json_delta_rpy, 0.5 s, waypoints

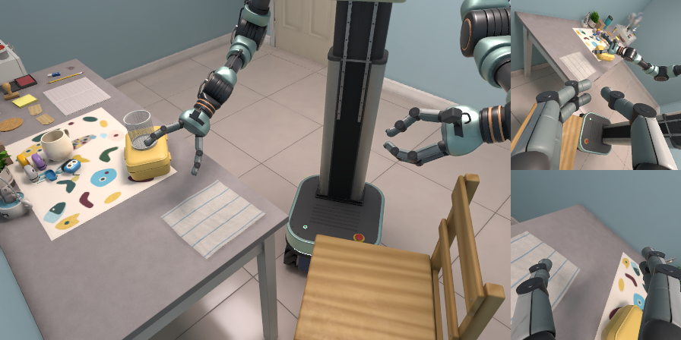R 571 -417 182, 85 -28 -44, -1 -85 52, 126, tips 0 -75 146, 12 74 147, -12 74 147. L 631 134 374, -16 -88 -45, -84 -12 53, 13, tips 0 16 146, 12 -14 146, -12 -14 146. Camera 1264 85 814, -71 -27 -65, -31 95 -5

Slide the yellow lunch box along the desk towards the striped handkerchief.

{"right": {"position": {"x": 32.0, "y": 27.7, "z": -4.4}, "rotation": {"roll": 14.6, "pitch": 9.2, "yaw": -11.3}}, "left": {"position": {"x": -3.1, "y": -13.4, "z": 6.6}, "rotation": {"roll": 2.3, "pitch": 1.3, "yaw": -2.1}, "thumb": {"thumb_x": 0.0, "thumb_y": -0.1, "thumb_z": 0.0}, "index": {"index_x": 0.0, "index_y": -0.4, "index_z": 0.1}, "middle": {"middle_x": 0.0, "middle_y": -0.4, "middle_z": 0.1}}}
